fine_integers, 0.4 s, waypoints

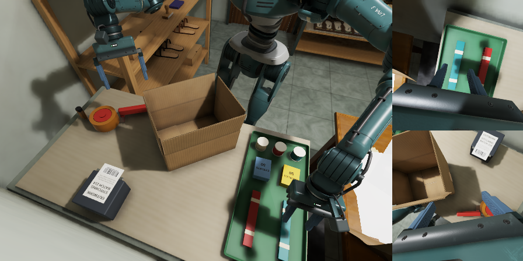R 628 -97 276, 18 36 -91, 90 -44 0, 110. L 572 522 115, 32 13 -94, 39 -92 0, 48. Base. Camera 833 405 682, -42 -41 -81, -69 73 -1
62838,-9694,27559,-24389,-15273,-5164,10973,57158,52213,11464,-29678,-5989,-5236,4773,0,0,0

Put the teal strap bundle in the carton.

62834,-9680,27578,-24389,-15275,-5165,10973,57121,52407,4522,-29602,-6231,-5284,4773,-20,2,2
